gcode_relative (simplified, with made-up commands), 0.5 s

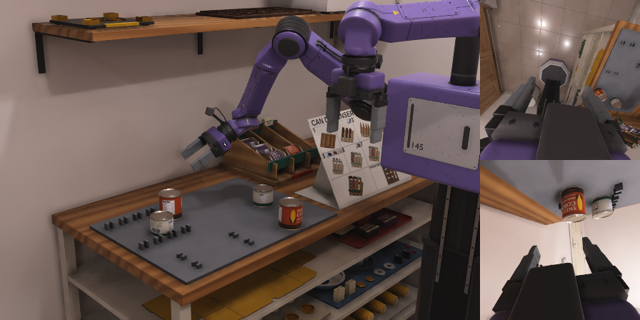R 383 -660 1047, 77 -35 -54, 36 93 -8, 86. L 489 -17 1289, 0 0 -100, 0 -100 0, 94. Base. Camera 1450 620 1599, -67 -67 -31, -71 70 1

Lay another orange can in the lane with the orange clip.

T1 G91 G1 X59.1 Y6.2 Z-36.2 A0.1 B-8.6 C0.4 S85.6
